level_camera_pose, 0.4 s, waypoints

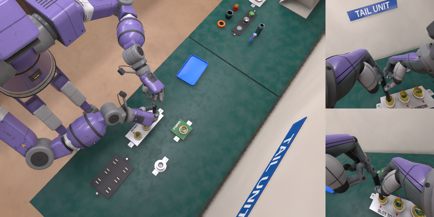R 7 1006 397, 36 73 58, 86 -1 -52, 4, tips 15 33 124, 16 61 125, 7 43 72, -10 40 64. L 5 958 407, 5 88 -47, -80 32 51, 0, tips 21 -44 81, 17 -49 125, 6 -43 75, -10 -40 66. Base. Camera 1128, 4 93 37, 100 -5 0
R502752349536573558586499448004t500500500i500500500m500500500r500500500 L501739352505588453420532551000t500500500i500500500m500500500r500500500 B500500500

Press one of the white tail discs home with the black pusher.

R502751349536573558586499448000t501506498i501495499m500500494r500501495 Li499496501m500501500
